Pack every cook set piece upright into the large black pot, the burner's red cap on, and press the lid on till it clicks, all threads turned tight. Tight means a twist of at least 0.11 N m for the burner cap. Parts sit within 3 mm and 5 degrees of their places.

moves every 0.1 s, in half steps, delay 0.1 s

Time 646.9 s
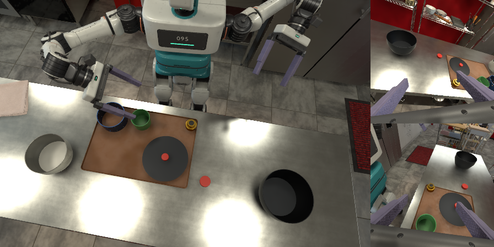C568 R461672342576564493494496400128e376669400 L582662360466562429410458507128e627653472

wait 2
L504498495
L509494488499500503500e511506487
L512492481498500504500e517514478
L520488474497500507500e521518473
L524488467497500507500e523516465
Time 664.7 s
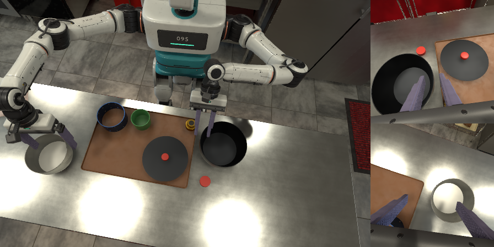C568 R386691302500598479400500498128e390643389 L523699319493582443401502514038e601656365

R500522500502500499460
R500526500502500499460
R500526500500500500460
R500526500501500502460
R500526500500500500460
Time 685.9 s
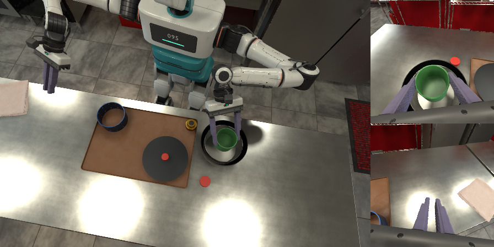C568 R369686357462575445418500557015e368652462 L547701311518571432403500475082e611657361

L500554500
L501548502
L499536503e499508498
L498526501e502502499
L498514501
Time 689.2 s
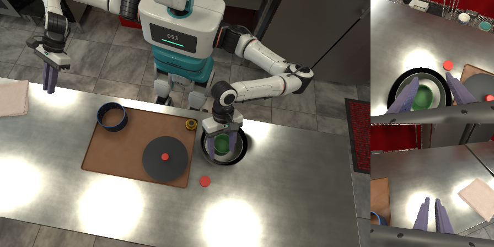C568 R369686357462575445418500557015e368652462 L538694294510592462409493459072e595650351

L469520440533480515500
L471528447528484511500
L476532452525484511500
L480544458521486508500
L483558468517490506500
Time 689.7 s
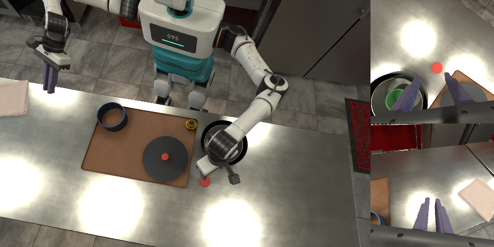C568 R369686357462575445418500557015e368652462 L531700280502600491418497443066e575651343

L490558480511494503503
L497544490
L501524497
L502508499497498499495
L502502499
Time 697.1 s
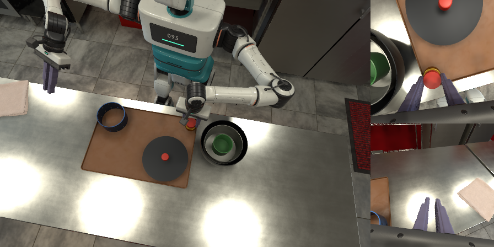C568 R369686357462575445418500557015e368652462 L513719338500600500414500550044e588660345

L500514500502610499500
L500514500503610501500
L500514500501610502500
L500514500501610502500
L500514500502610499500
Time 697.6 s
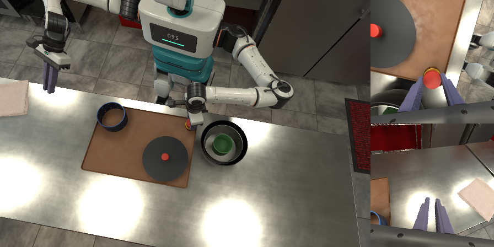C568 R369686357462575445418500557015e368652462 L513719338500600500489500599044e588662345

L500514500502608499500e499508498
L500514500500608500500e500504500
L500514500500610500500
L500514500502610499500
L500514500502610499500
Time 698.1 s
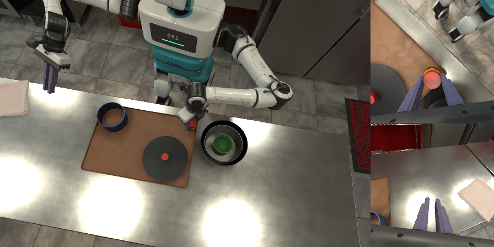C568 R369686357462575445418500557015e368652462 L513719338500600500586500551044e587664345

L500512500500610500500
L500512500500608500500
L500514500502608499500e502508499
L500514500502610499500e500502500
L500514500500610500500
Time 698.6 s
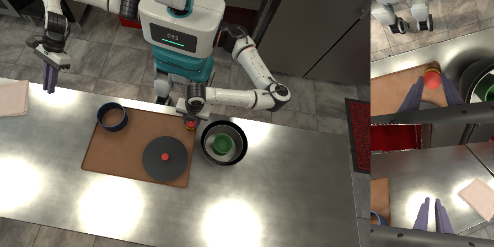C568 R369685357462574445418500557015e368652462 L513719338500600500588500452044e587665344

L500512500500608500500
L500512500500602500500
L500506500500564500500
L500502500502522499515
L500500500502504499511
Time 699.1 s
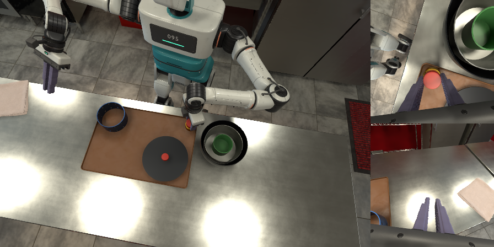C568 R369686357462575445418500557015e368653462 L513719338500600500527500404044e586667344

hold
hold
L500500500500492500500
L500500500500454500500
L500500500500414500500
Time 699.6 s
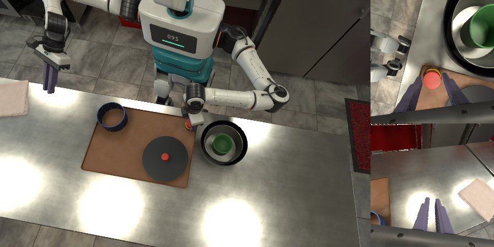C568 R369686357462575445418500557015e368653462 L513719338500600501529501404055e586667344

L500500500500396500500e504486502
L502500499500392500500
L502500499500392500500
L500500500500392500500
L500500500500392500500
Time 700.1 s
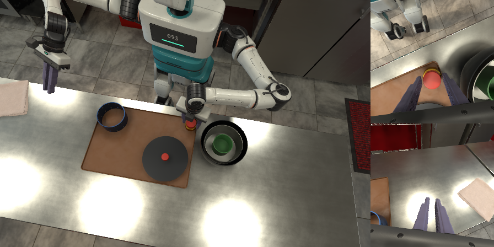C568 R369686357462575445418500557015e368652462 L513719338500600501597500478055e587665344

L500500500500392500500
L500500500502392499500
L500500500502392499500e501486502
L500500500499392498500
L501500502499392498500
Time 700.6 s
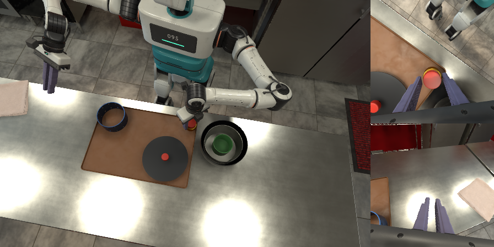C568 R369686357462575445418500557015e368652462 L513719338500600501568499573055e587662345

L501502502500392500500
L500500500500392500500
L500500500500394500500
L498500501500394500500e501490502
L500500500500392500500
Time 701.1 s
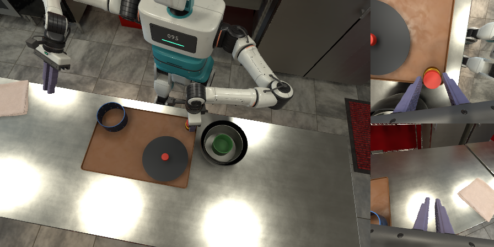C568 R369686357462575445418500557015e368652462 L513719338500600500482500598055e587662345

L500500500500392500500
L500500500500392500500
L500500500499392498500e501488502
L500500500499392498500
L498500501500392500500
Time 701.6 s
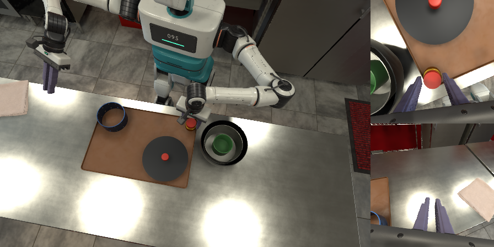C568 R369686357462575445418500557015e368652462 L513719338500600500403500524055e588658345

L498500501500392500500
L500500500502392499500e501490502
L499500498500392500500
L501500497499392498500
L502500499500394500500
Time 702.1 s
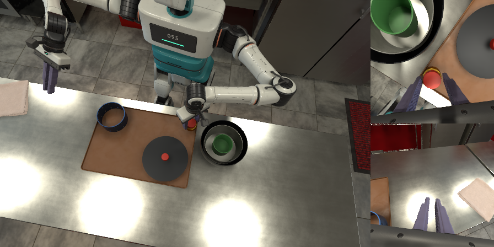C568 R368686357462575445418500557015e368652462 L513719338500600500430500428055e588656346

L500500500500400500500e502486503
L500500500500438500500
L500500500502480499500
hold
hold
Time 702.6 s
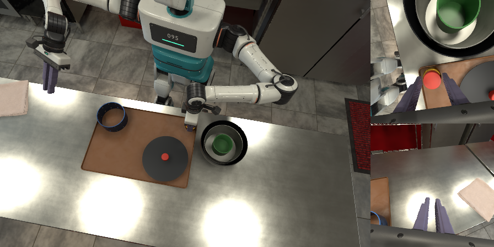C568 R369686357462575445418500557015e368652462 L513719338500600501482501402055e588655346

L500500500500500500478
hold
hold
hold
L500500500
hold
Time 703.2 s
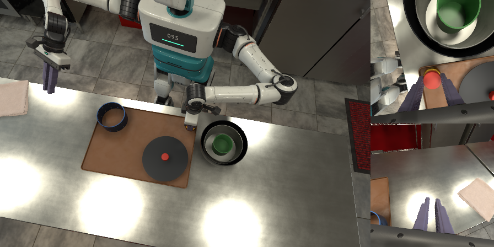C568 R369686357462575445418500557015e368652462 L513719338500600501482501402044e588655346

L500502500500508500500
L500506500500546500500
L500512500498588501500
L500514500500606500500
L500514500501608502500
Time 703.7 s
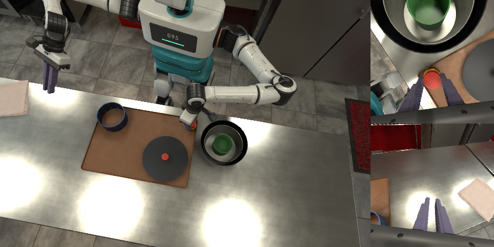C568 R369686357462574445418500557015e368652462 L513719338500600500433500426043e587656346

L500514500501608502500
L500514500500610500500e502508499
L500512500500610500500e500504500
L500512500501608502500
L500512500501608502500
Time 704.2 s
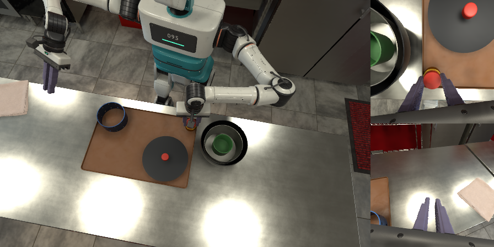C568 R369686357462575445418500557015e368652462 L513719338500600500402500520043e587658345

L498514501501610502500
L498514501501610502500
L498512501501610502500
L500512500503610501500e502510499
L500512500503608501500e500504500
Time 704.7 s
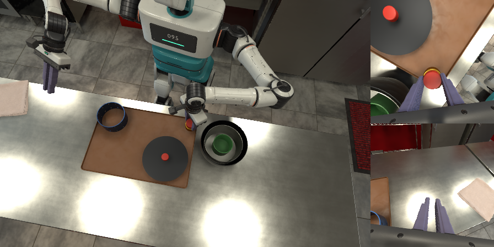C568 R369686357462575445418500557015e368652462 L513719338500600500459500591043e587661345

L499514503501608502500
L499512503501610502500
L499512503502610499500
L499512503502608499500
L501512502503608501500e500506500
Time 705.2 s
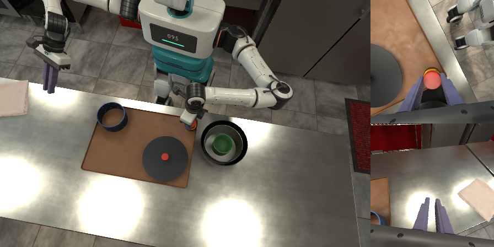C568 R369686357462575445418500557015e368652462 L513720338500600500565500576043e587663345

L501512502503610501500
L501512502502610499500
L501512502502610499500
L501512502502610499500
L501512502500608500500
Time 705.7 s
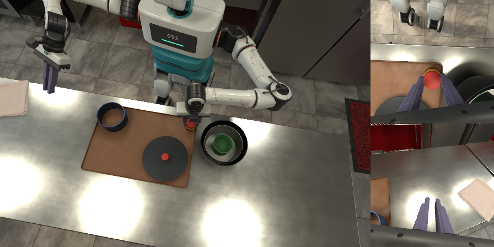C568 R369686357462575445418500557015e368652462 L513720338500600500598500481043e587665344

L501512502500608500500e500506500
L501512502502610499500e500502500
L501512502502610499500
L501512502502602499500
L501506502502562499500
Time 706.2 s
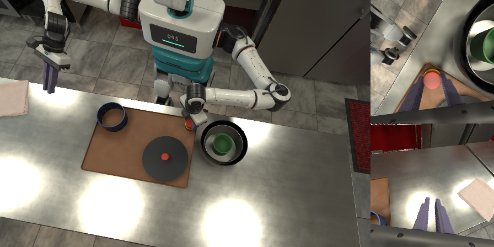C568 R369686357462575445418500557015e368653462 L513720338500600500536500407043e587666344

L501500502500522500514
L501500502500504500512
hold
hold
L499500498500494500500
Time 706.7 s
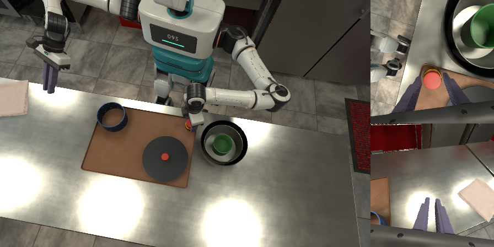C568 R369686357462575445418500557015e368653462 L513720338500600500527500404057e587666344

L499500498500458500500
L500500500500418500500
L500500500502402499500
L500500500502398499500e503490501
L500500500500398500500
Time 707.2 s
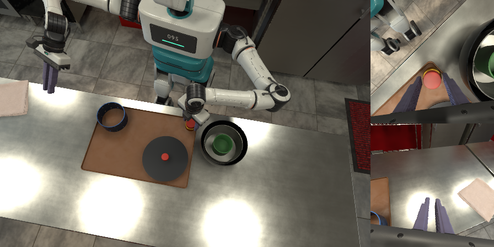C568 R368686357462575445418500557015e368652462 L513720338500600501584500445055e587665344

L500502500500400500500
L500502500500400500500
L500500500500398500500e501492502
L500500500500398500500
L500498500500406500500
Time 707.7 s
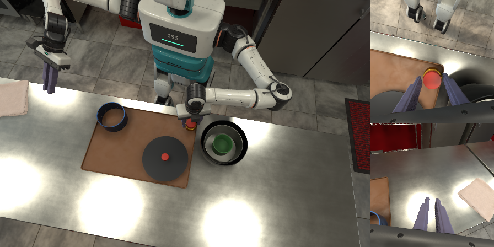C568 R368686357462575445418500557015e368652462 L513720338500600500592500539055e587663345

L498500501502442499500
hold
L500500500500498500500
hold
L500500500
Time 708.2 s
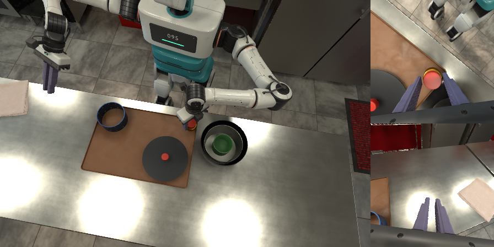C568 R369686357462575445418500557015e368652462 L513720338500600501579500561055e587663345

L500506500
L502512499500500500478
hold
hold
hold
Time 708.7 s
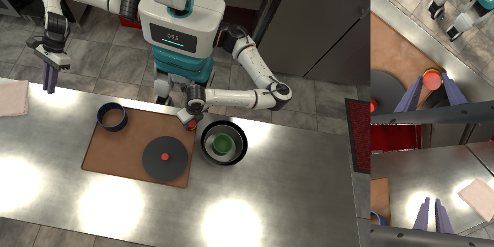C568 R369686357462575445418500557015e368652462 L513721338500600501579500561051e587664345

L500502500
L500508500
L500514500
L500518500
hold
hold
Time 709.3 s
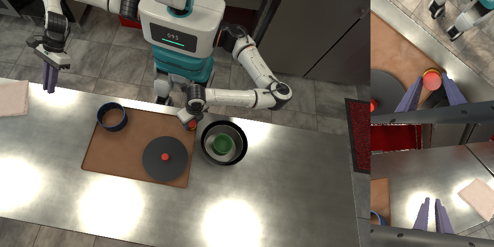C568 R369686357462574445418500557015e368652462 L513722338500600500579500562051e588664345

L500516500500508500500
L500516500500540500500
L501516502502576499500
L503516501502590499500
L503518501502592499500
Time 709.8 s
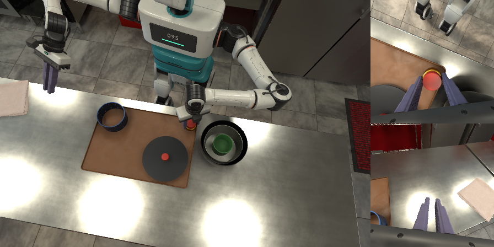C568 R368686357462575445418500557015e368652462 L513722338499600500598501520051e587665345

L503518501502592499500
L503518501502594499500
L503518501500594500500
L501518502500594500500
L501518502502590499500
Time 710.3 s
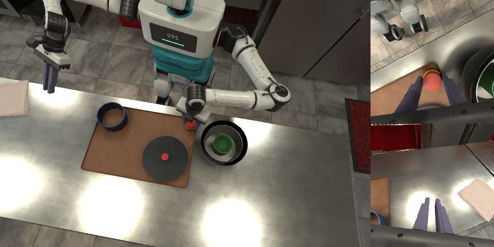C568 R369686357462574445418500557015e368652462 L513722338499600500578501438051e588667344

L503518501502578499500
L503518501502562499500
L503518501501548497500
L501518502501534497500
L501516502502518499500
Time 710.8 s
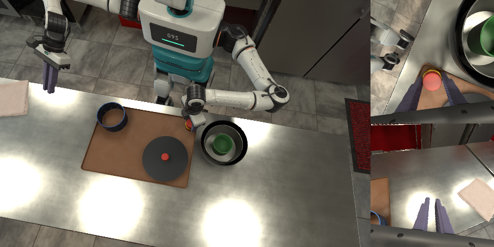C568 R368686357462575445418500557015e368652462 L513722338500600500537500407051e587668344

hold
hold
L502502499
L503502501502502499514
L501502502500502500507
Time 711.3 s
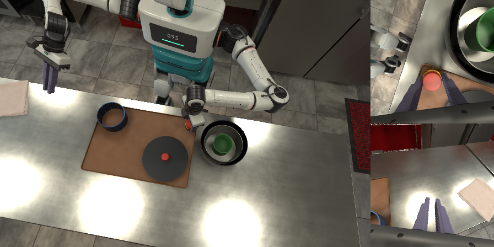C568 R368686357462575445418500557015e368652462 L513722338500600500534500406051e587668344

hold
L501502502
L501502502
hold
L500500500500492500500
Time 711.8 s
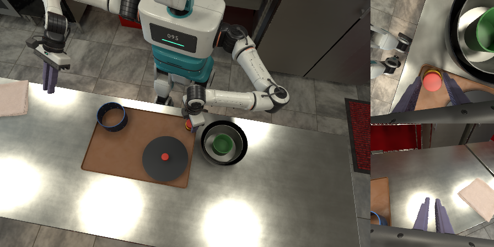C568 R369686357462575445418500557015e368652462 L513722338500600500533500406058e587668344

L500498500502450499500
L500496500502406499500
L500496500500388500500
L500496500500384500500
L500496500500384500500e498486501
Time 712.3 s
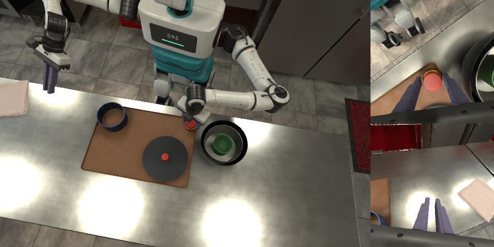C568 R369686357462575445418500557015e368652462 L513721338500600501587500450058e587668344

L499498498499384498500
L500498500500384500500
L500496500500384500500
L500496500500384500500
L500496500502392499500
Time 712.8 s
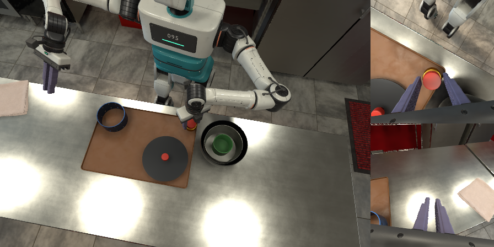C568 R369686357462575445418500557015e368652462 L513720338500600500576500565058e587666344

L500498500500434500500
L500500500500478500500e501490502
hold
hold
L499498498
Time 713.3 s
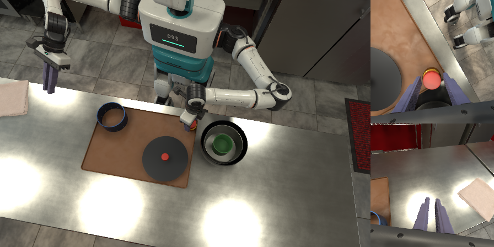C568 R368686357462575445418500557015e368652462 L513720338500600501553499585058e587664345

L499498498500500500475
hold
hold
hold
hold
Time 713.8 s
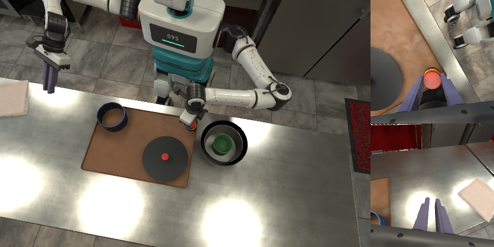C568 R369686357462575445418500557015e368652462 L513720338500600501553499585044e587664345

hold
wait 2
L500504500500522500500
L500510500500560500500
L500516500500586500500
L500518500500594500500
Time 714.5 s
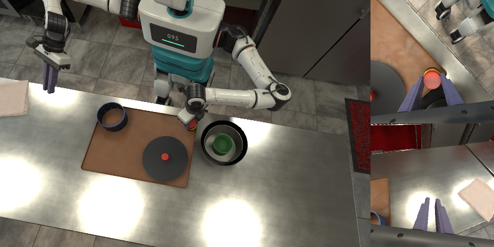C568 R369686357462574445418500557015e368652462 L513720338500600500581500558043e587665344

L500518500501594502500
L500518500503594501500
L500518500502594499500
L500518500500596500500
L503516501502596499500
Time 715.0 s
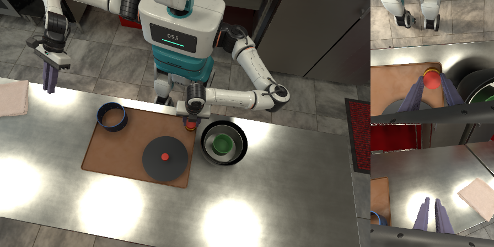C568 R368686357462575445418500557015e368652462 L513720338499600500596501473043e587667344

L503516501502596499500
L502518499500594500500
L501518502500580500500
L503518501502566499500
L502516499502552499500
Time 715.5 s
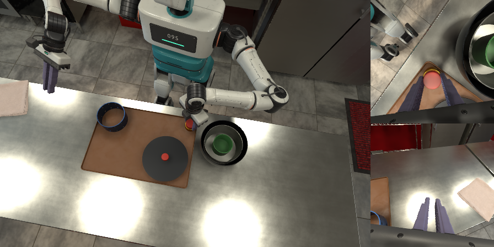C568 R368686357462575445418500557015e368652462 L513720338499600500550500413043e587669344

L502518499502536499500
L501518502502520499500
hold
hold
L500500500502502499500
